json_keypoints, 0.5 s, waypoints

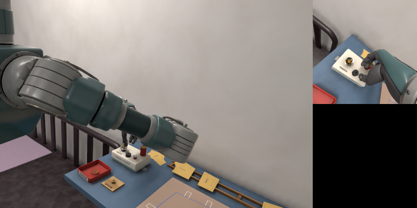R 521 -97 1003, 1 0 -100, 99 -14 1, 24, tips 16 27 124, 24 66 126, 7 66 126, -10 40 66, -21 39 60. Base. Camera -248 -533 1471, 88 37 -29, 41 -90 11
{"arm": {"points": [520.3, -96.9, 1123.1, 499.1, -94.3, 1002.9, 542.8, -100.6, 1003.2], "thumb": [15.6, 27.1, 124.2], "index": [24.1, 66.2, 125.8], "middle": [6.9, 66.3, 125.6], "ring": [-10.2, 40.2, 66.1], "little": [-21.2, 39.3, 59.5]}, "base": [0.0, 0.0, 0.000]}

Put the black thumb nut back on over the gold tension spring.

{"arm": {"points": [521.4, -97.1, 1067.1, 496.2, -94.1, 947.0, 547.5, -101.5, 947.2], "thumb": [14.6, 23.1, 124.2], "index": [24.1, 69.7, 125.8], "middle": [5.9, 69.8, 125.6], "ring": [-10.3, 40.1, 65.6], "little": [-21.6, 39.1, 59.0]}, "base": [0.2, -0.1, 0.000]}
